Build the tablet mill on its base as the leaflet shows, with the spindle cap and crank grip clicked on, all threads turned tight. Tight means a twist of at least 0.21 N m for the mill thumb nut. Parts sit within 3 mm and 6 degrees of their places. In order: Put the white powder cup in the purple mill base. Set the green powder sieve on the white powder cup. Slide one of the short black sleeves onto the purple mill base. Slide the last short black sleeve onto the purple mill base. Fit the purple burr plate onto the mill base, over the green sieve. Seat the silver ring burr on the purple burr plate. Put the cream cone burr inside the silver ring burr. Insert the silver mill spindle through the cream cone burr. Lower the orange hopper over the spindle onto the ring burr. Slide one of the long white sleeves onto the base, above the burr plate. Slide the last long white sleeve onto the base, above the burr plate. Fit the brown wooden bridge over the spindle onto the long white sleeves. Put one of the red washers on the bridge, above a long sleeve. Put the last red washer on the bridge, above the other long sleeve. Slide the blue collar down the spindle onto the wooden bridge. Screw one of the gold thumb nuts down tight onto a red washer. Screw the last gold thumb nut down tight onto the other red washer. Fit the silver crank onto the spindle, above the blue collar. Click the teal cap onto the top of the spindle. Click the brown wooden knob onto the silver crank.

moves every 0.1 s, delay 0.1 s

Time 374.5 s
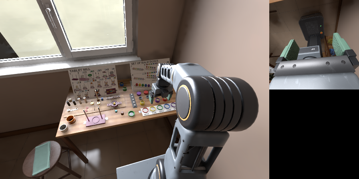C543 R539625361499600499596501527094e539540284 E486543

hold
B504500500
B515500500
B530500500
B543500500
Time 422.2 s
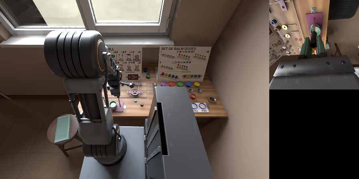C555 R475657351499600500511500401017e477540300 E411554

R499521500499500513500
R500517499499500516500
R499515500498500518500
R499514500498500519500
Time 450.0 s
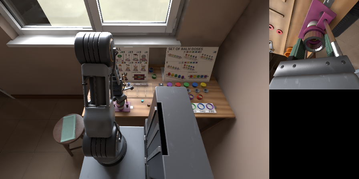C555 R477681351500600500565500424055e477552321 E411554

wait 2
R500501500
R501503501
R501504501
R500504500
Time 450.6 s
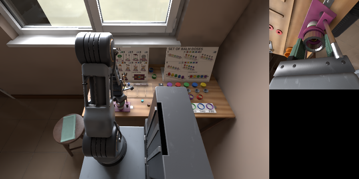C555 R477682351500600500565500424055e477552322 E411554

R500503499
R500503500
R500504500
R500499500
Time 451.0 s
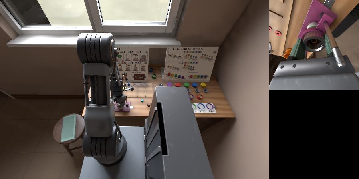C555 R477683351500600499565500424055e477553323 E411554

hold
hold
hold
hold
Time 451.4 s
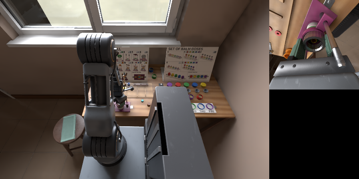C555 R477683351500600500565500424055e477553323 E411554

hold
R499497500
R499496500
R500497500
hold
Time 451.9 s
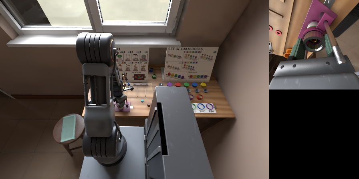C555 R477683351500600500565500424055e477553322 E411554

hold
R500499500
hold
R500500500501500499500
R499502500
R499502500
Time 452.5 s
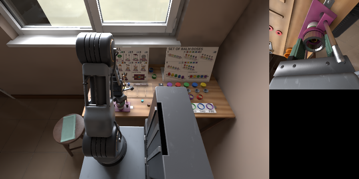C555 R477682351500600500565500424055e477553322 E411554

R500502500
R500502500
R500502500
R500502500
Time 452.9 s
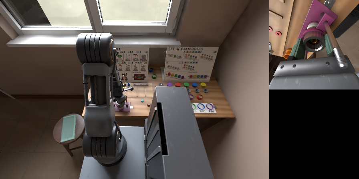C555 R477684351501600500565500424055e477554323 E411554

R500502500
hold
hold
R500501500500500500510
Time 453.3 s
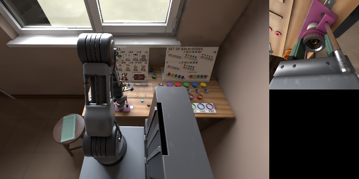C555 R477684351501600500565500424055e477554324 E411554

hold
hold
hold
hold
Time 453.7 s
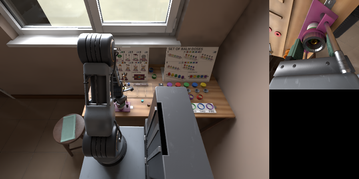C555 R477685351500600500565500424065e477554324 E411554

hold
R500494500500500500480
R499483501
R493476507500499500500
R483476517500497500500
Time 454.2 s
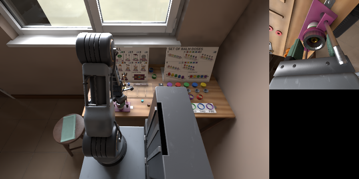C555 R477682351500600500565500424064e477552321 E411554

R474483529500495500500
R467492537500493500500
R463500541499492500500
R461503542499492500500
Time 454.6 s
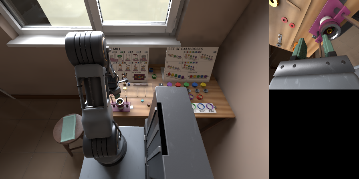C555 R466674362501600501570500429045e471551320 E411554

R461504542500493500500
R462504542501493501500
R462504542501492501500
R462504542500492500500
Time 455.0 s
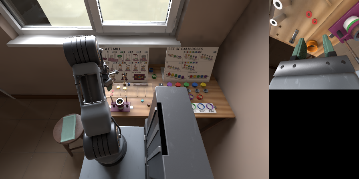C555 R449676379501600500578499437045e463560328 E411554

R462504542500493500500
R462504542500493500500
R462505542501492501500
R462507542501492501500
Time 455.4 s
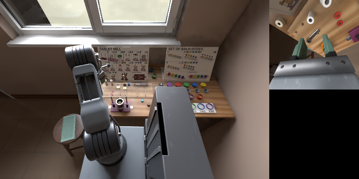C555 R432677397501600499584499446045e454573336 E411554

R466512539501493500500
R471520533500494500500
R477526526500496500500
R486527516501498501500
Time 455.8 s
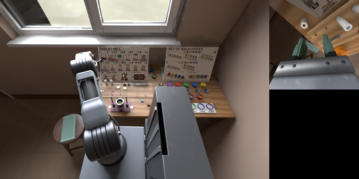C555 R417682412501600499589499455045e447595343 E411554

R494524508501499501500
R499514503
hold
hold
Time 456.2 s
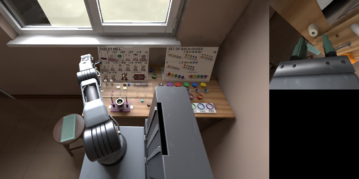C555 R413692416500600499590500457045e446612344 E411554

R501501501
R500509501
R500517500
R500521500
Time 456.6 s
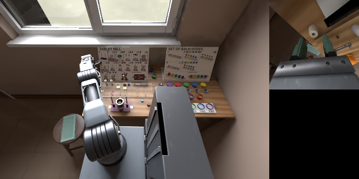C555 R413693417500600500590500457045e446614344 E411554

R500518500
R500511500
hold
hold
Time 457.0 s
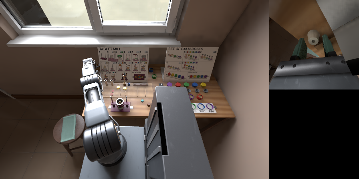C555 R413700417500600499590500457045e446623344 E411554

R500500500500500500475
hold
hold
hold
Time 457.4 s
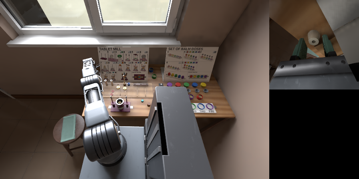C555 R413700417500600500590500457045e446623344 E411554

hold
hold
hold
hold
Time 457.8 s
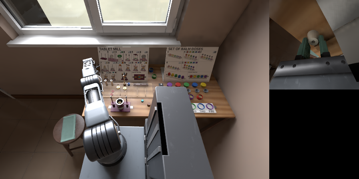C555 R413700417500600500590500457027e446623344 E411554

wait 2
R501488499500499500490
R502475497500497500500
R508466492500493500500
R514467485500488500500
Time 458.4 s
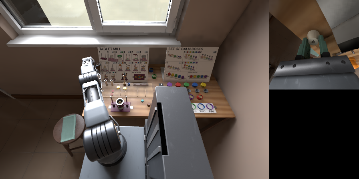C555 R413695416500600500591500459026e446615344 E411554

R520468479500483500500
R527471471499477499500
R532476465499472499500
R534481463499470499500
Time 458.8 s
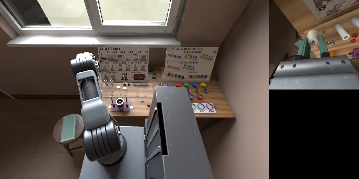C555 R422682408500600500598500482026e450588341 E411554

R534484463499470499500
R535484464499470499500
R535484464499470500500
R534484464499470500500
